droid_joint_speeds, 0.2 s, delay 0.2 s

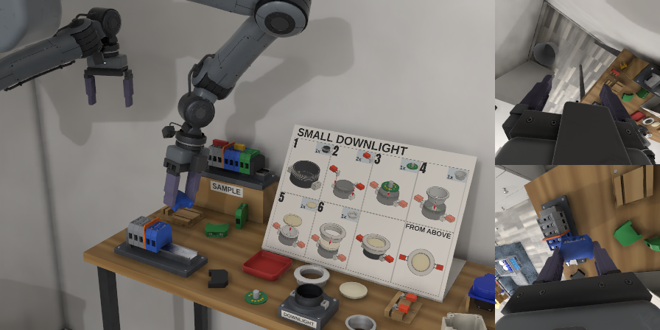R joints 33 78 -85 122 -50 -20 -122, 186 -329 127, -14 17 -97, 87 -45 -21, 55. L joints 24 -11 -40 88 19 -114 24, 460 -54 268, 0 0 -100, 0 -100 0, 94. Torso joints 612. Base. Camera -1054 -744 707, 91 19 -36, 20 -98 0

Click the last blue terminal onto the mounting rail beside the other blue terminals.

[-0.52, 0.34, -0.52, -0.26, 1.77, 1.23, -0.64, 0.52, 0.00, 0.00, 0.00, 0.00, 0.00, 0.00, 0.00, 0.00, 0.000, 0.000, 0.000, 0.00]
